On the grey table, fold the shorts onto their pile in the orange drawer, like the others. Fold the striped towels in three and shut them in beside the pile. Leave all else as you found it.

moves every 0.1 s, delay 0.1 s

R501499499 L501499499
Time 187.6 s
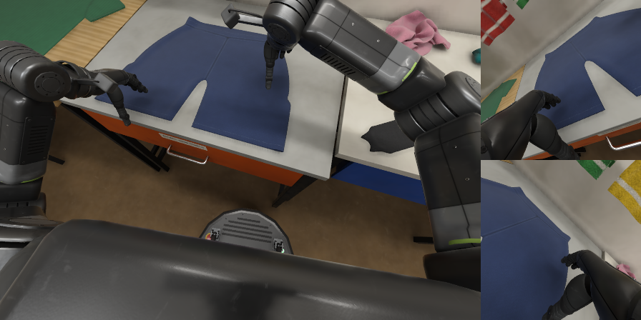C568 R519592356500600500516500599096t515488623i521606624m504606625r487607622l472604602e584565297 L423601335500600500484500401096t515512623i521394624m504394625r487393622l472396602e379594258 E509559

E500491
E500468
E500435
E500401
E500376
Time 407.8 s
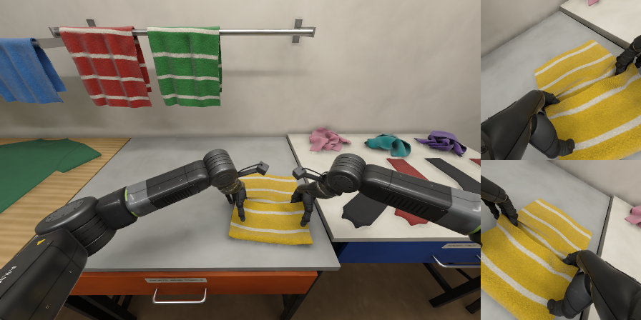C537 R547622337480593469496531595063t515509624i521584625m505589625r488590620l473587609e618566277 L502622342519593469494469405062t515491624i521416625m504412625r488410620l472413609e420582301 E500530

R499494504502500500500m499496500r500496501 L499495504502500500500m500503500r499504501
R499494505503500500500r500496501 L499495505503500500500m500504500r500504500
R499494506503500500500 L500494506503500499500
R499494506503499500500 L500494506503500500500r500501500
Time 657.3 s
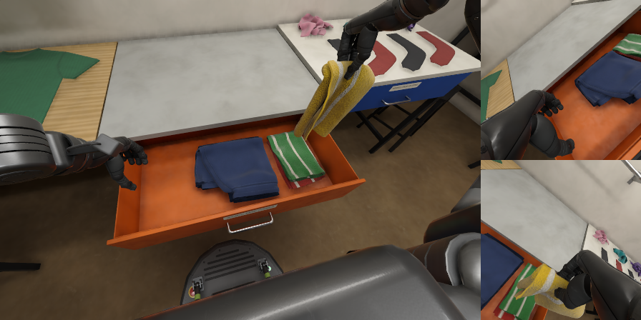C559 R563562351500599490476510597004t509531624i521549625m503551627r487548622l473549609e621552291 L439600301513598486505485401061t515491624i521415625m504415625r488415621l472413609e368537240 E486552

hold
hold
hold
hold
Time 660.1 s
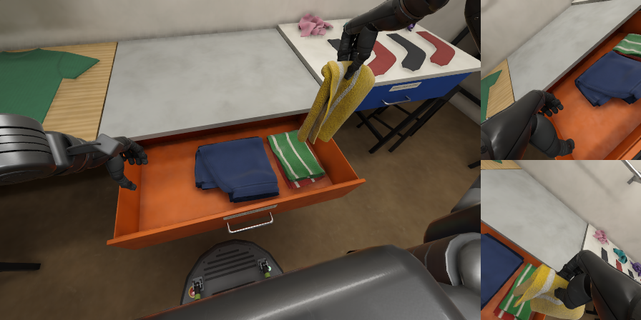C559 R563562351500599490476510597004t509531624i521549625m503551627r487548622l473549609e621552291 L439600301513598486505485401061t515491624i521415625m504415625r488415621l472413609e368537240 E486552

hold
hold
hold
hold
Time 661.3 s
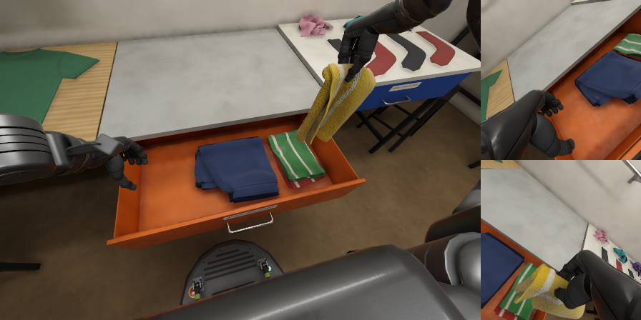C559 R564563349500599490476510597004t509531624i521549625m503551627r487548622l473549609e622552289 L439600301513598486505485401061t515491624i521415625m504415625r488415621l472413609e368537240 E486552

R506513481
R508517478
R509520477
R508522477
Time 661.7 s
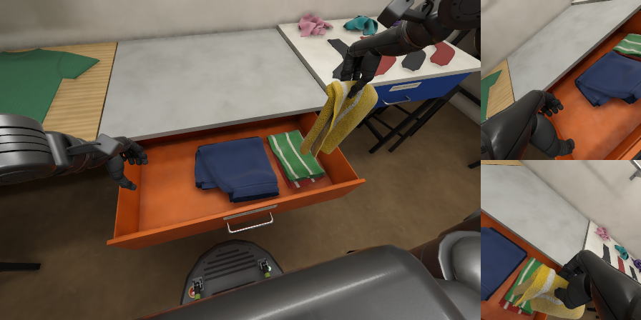C559 R567570342500599490476510597004t509531624i521549625m503551627r487548622l473549609e628552280 L439600301513598486505485401061t515491624i521415625m504415625r488415621l472413609e368537240 E486552

R507523478
R507525479
R506526483
R505526486
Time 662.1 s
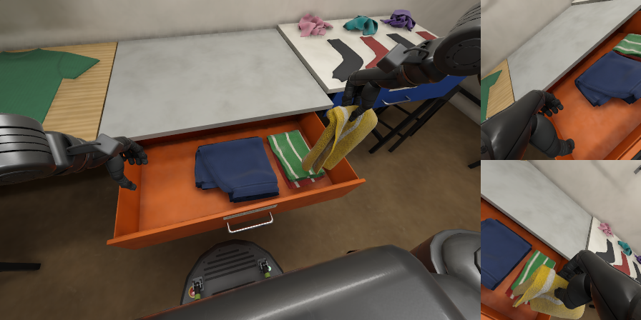C558 R570580333500599490476510597004t509531624i521549625m503551627r487548622l473549609e633549266 L439600301513598486505485401061t515491624i521415625m504415625r488415621l472413609e368537240 E486552

R503526489
R502525492
R501525495
R500524497
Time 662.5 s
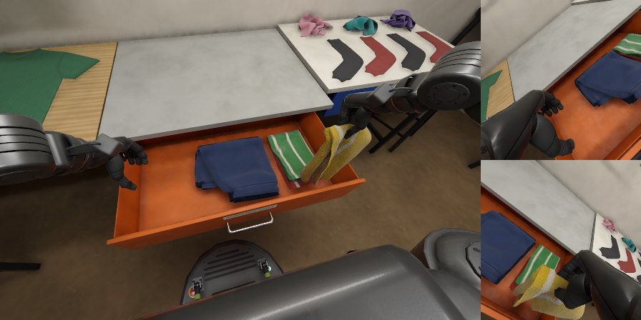C558 R571591329500599490476510597004t509531624i521549625m503551627r487548622l473549609e635546257 L439600301513598486505485401061t515491624i521415625m504415625r488415621l472413609e368537240 E486552

R499522500
R499520502
R498517504
R498515505
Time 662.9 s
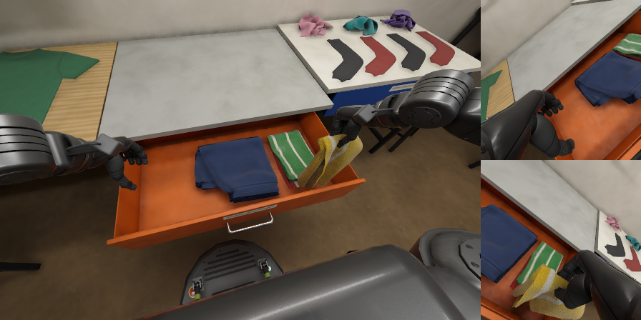C558 R571601329500599490476510596004t509531624i521549625m503551627r487548622l473549609e635545256 L439600301513598486505486401061t515491624i521415625m504415625r488415621l472413609e368537240 E486552

R498512507
R497511508
R496509510
R496508511
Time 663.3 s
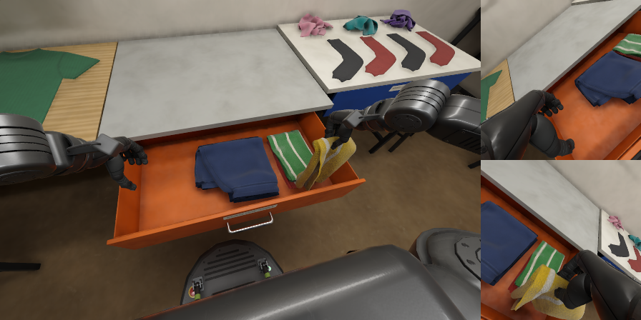C558 R570606332500599490476510596004t509531624i521549625m503551627r487548622l473549609e634547260 L439600301513598486505486401061t515491624i521415625m504415625r488415621l472413609e368537240 E486552

R495507513
R495506514
R494506515
R494506516
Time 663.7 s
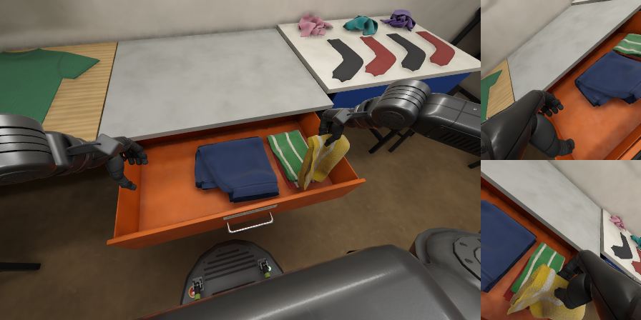C558 R568610337500599489476510596004t509531624i521549625m503551627r487548622l473549609e633550266 L439600301513598486505486401061t515491624i521415625m504415625r488415621l472413609e368537240 E486552

R493507516
R493507516
R494508516
R494509515
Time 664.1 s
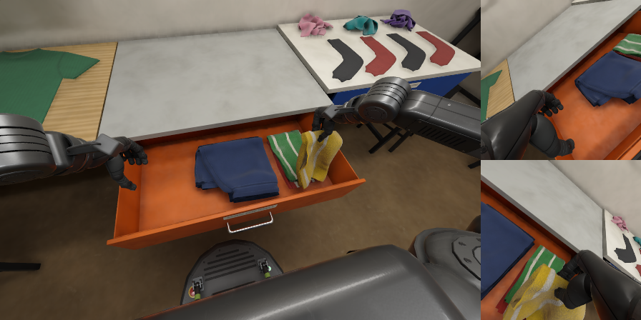C558 R566613344500599490476510596004t509531624i521549625m503551627r487548622l473549609e631555272 L439600301513598486505485401061t515491624i521415625m504415625r488415621l472413609e368537240 E486552

R494509514
R494509513
R495508511
R496506508
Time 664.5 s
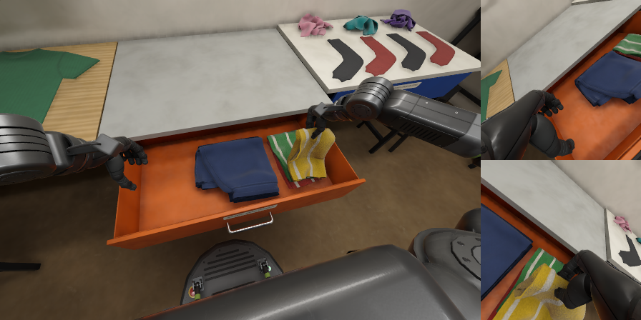C559 R564617350500599489476510596004t509531624i521549625m503551627r487548622l473549609e628559278 L439600301513598486505485401061t515491624i521415625m504415625r488415621l472413609e368537240 E486552

R497504505e497500506
R498502503
R498500502
hold
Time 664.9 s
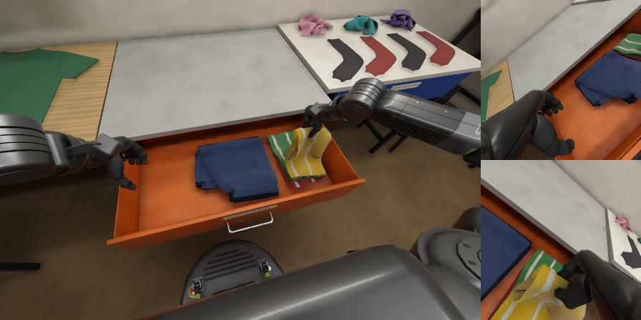C559 R562619353500599490476510596004t509531624i521549625m503551627r487548622l473549609e627560281 L439600301513598486505485401061t515491624i521415625m504415625r488415621l472413609e368537240 E486552

R500499499
hold
hold
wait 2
R499500500
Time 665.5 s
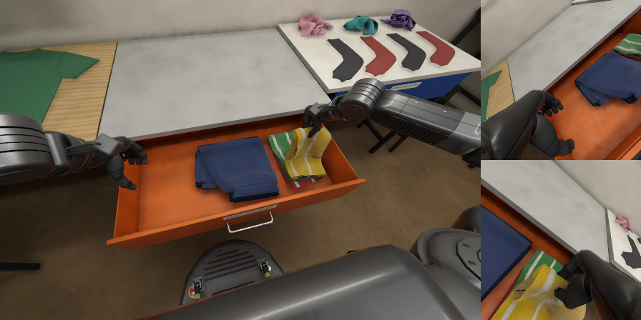C559 R562620353500599490476510596004t509531624i521549625m503551627r487548622l473549609e627560281 L439600301513598486505485401061t515491624i521415625m504415625r488415621l472413609e368537240 E486552

R499501502501501500500
R498503504502501500500
R497505505503501500500
R496507507504501501500
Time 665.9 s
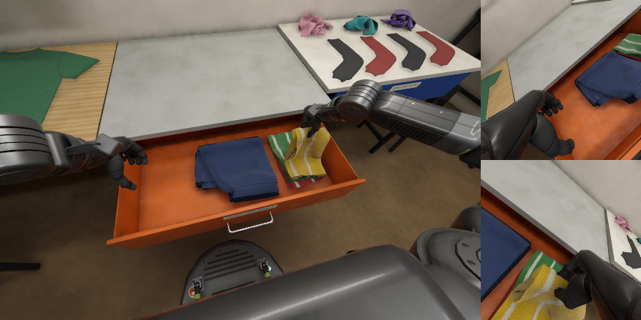C559 R562621354500600492477508597004t509531624i521549625m503551627r487548622l473549609e626561282 L439600301513598486505485401061t515491624i521415625m504415625r488415621l472413609e368537240 E486552

R496508508504501501500
R496510509505501501500
R495510509506501501500
R495511509506502501500
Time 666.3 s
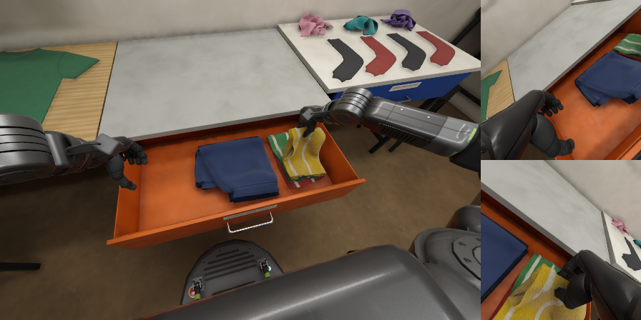C559 R560625358499600498477502597004t509531624i521549625m503551627r487548622l473549609e625563283 L439600301513598486505485401061t515491624i521415625m504415625r488415621l472413609e368537240 E486552

R496512508506502501500
R496512508506502502500
R496512507506503502500
R496512507506503501500
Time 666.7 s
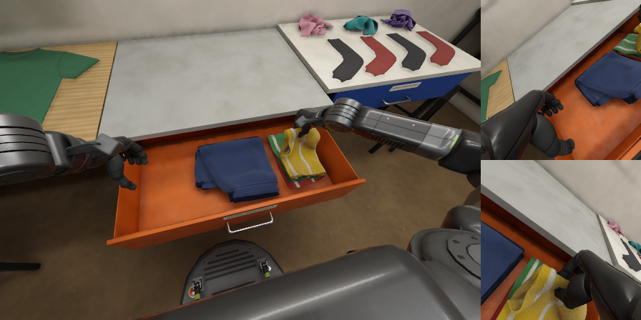C559 R559630362497600506480494598004t509531624i521549625m503551628r487548622l473549609e624566285 L439600301513598486505485401061t515491624i521415625m504415625r488415621l472413609e368537240 E486552

R496512506507503501500
R497512506507503501500
R497512506507503501500
R497512506507504501500
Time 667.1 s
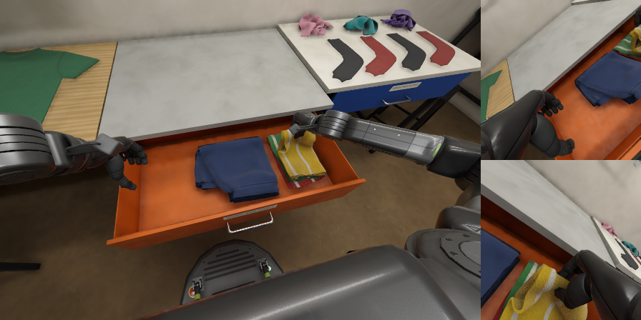C559 R557636365496599515484485598004t509532624i521549625m503552628r487548622l473549609e622570286 L439600301513598486505485401061t515491624i521415625m504415625r488415621l472413609e368537240 E486552

R497511505507504501500
R497511506506504501500
R496510506506503501500
R496510505506503500500
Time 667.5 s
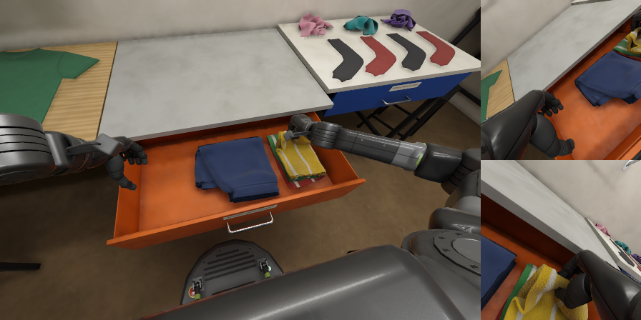C559 R556641368495597523490476597004t509532624i521549625m503552628r487548622l473549609e620575286 L439600301513598486505485401061t515491624i521415625m504415625r488415621l472413609e368537240 E486552

R497509505506503500500
R497508505505503500500
R497507504505503501500
R498506503505502501500
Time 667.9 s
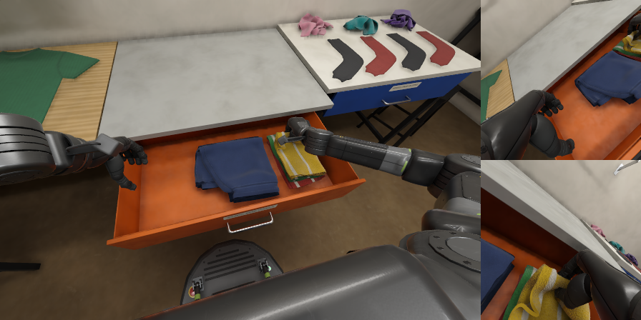C559 R554645371496595531493469595003t509532624i521549625m503552628r487548622l473549609e618580287 L439600301513598486505485401061t515491624i521415625m504415625r488415621l472413609e368537240 E486552

R498505502504502500500
R499503502
R499501501501501500500
R500500500
